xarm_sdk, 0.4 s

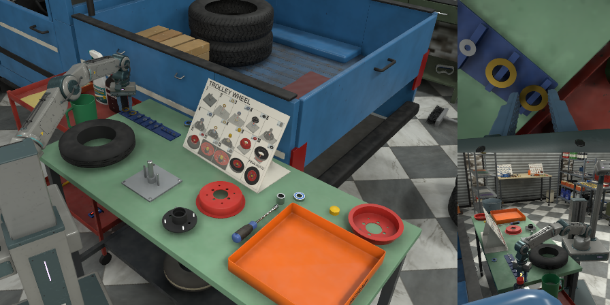R 513 -539 905, 0 0 -100, 44 90 1, 35. Base. Camera -1312 23 1939, 70 -43 -57, -52 -85 1
arm.set_servo_cartesian([512.9, -538.6, 905.5, 179.7, 0.0, 153.7])
arm.set_gripper_position(271)
base.move(0.0, 0.0, 0.0)

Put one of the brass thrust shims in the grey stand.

arm.set_servo_cartesian([491.2, -533.6, 960.6, 179.6, 0.0, 155.7])
arm.set_gripper_position(239)
base.move(-0.1, 0.0, 0.0)
